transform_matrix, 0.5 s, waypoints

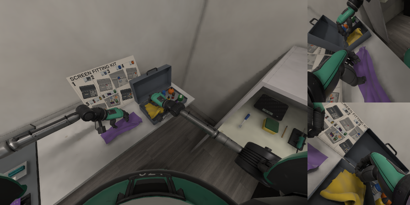R 540 -11 70, 45 31 -84, 62 57 54, 0, tips 15 43 122, 21 54 124, 4 57 124, -13 58 122, -28 60 109. L 399 174 57, 0 -1 -100, -61 80 -1, 54, tips 15 -12 124, 21 -81 125, 4 -81 125, -13 -81 122, -28 -84 110. Base. Camera 93 -3 605, 64 -3 -77, -5 -100 0
right matrix: -0.643 0.621 0.448 0.540 0.763 0.567 0.310 -0.011 -0.062 0.541 -0.839 0.070; gripper: 0.000; thumb: 0.015 0.043 0.122; index: 0.021 0.054 0.124; middle: 0.004 0.057 0.124; ring: -0.013 0.058 0.122; little: -0.028 0.060 0.109
left matrix: -0.796 -0.606 0.001 0.399 -0.606 0.796 -0.008 0.174 0.004 -0.007 -1.000 0.057; gripper: 0.054; thumb: 0.015 -0.012 0.124; index: 0.021 -0.081 0.125; middle: 0.004 -0.081 0.125; ring: -0.013 -0.081 0.122; little: -0.028 -0.084 0.110
base: 0.000 0.000 0.000

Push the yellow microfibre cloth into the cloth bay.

right matrix: -0.641 0.619 0.454 0.543 0.765 0.564 0.310 -0.001 -0.064 0.546 -0.836 0.037; gripper: 0.006; thumb: 0.016 0.036 0.124; index: 0.021 0.058 0.125; middle: 0.004 0.057 0.125
left matrix: -0.796 -0.606 0.001 0.398 -0.606 0.796 -0.008 0.174 0.004 -0.007 -1.000 0.057; gripper: 0.053; ring: -0.013 -0.082 0.122
